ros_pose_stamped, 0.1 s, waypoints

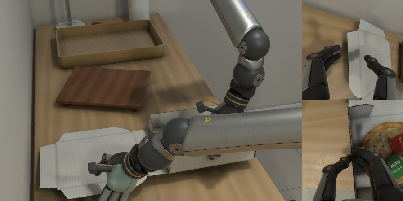R 477 96 79, 38 11 -92, -1 -99 -13, 0, tips 0 -8 145, 23 7 146, 0 7 146, -23 89 140. L 787 140 72, 52 -43 -74, -13 -89 43, 59, tips 0 40 145, 23 -38 146, 0 -38 146, -23 -103 129. Base. Camera 817 842 791, -19 -81 -56, -97 23 -1
right_pose: {position: {x: 0.4765, y: 0.0957, z: 0.0793}, orientation: {x: -0.979, y: 0.018, z: -0.192, w: 0.062}}
right_gripper: {position: 0.0000}
right_thumb: {thumb_x: 0.0000, thumb_y: -0.0084, thumb_z: 0.1446}
right_index: {index_x: 0.0230, index_y: 0.0069, index_z: 0.1460}
right_middle: {middle_x: 0.0000, middle_y: 0.0072, middle_z: 0.1462}
right_ring: {ring_x: -0.0230, ring_y: 0.0889, ring_z: 0.1401}
left_pose: {position: {x: 0.7873, y: 0.1398, z: 0.0715}, orientation: {x: 0.933, y: 0.000, z: 0.277, w: 0.230}}
left_gripper: {position: 0.0594}
left_thumb: {thumb_x: 0.0000, thumb_y: 0.0395, thumb_z: 0.1450}
left_index: {index_x: 0.0230, index_y: -0.0381, index_z: 0.1462}
left_middle: {middle_x: 0.0000, middle_y: -0.0375, middle_z: 0.1461}
left_ring: {ring_x: -0.0230, ring_y: -0.1028, ring_z: 0.1288}
base: {forward: 0.0000, left: 0.0000, turn_left: 0.000}

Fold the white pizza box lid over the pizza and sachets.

right_pose: {position: {x: 0.4769, y: 0.0895, z: 0.0963}, orientation: {x: -0.977, y: 0.020, z: -0.189, w: 0.098}}
right_gripper: {position: 0.0008}
right_thumb: {thumb_x: 0.0000, thumb_y: 0.0054, thumb_z: 0.1376}
right_index: {index_x: 0.0230, index_y: -0.0026, index_z: 0.1418}
right_middle: {middle_x: 0.0000, middle_y: -0.0025, middle_z: 0.1417}
right_ring: {ring_x: -0.0230, ring_y: 0.0897, ring_z: 0.1397}
left_pose: {position: {x: 0.7885, y: 0.1364, z: 0.0655}, orientation: {x: 0.933, y: -0.003, z: 0.274, w: 0.232}}
left_gripper: {position: 0.0596}
left_thumb: {thumb_x: 0.0000, thumb_y: 0.0394, thumb_z: 0.1450}
left_index: {index_x: 0.0230, index_y: -0.0383, index_z: 0.1462}
left_middle: {middle_x: 0.0000, middle_y: -0.0381, middle_z: 0.1460}
base: {forward: 0.0000, left: -0.0001, turn_left: 0.000}
